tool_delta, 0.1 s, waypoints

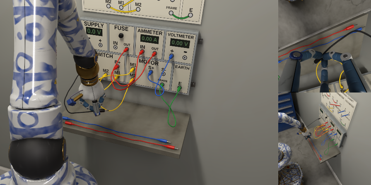R -141 537 851, 4 96 28, -36 -25 90, 2, tips 0 -15 134, 3 1 135, -8 4 136. Base. Camera 1456, 2 47 88, 100 -5 0

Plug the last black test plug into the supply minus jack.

R530535468499499472498t500508495i489495490m511494490 B500500500
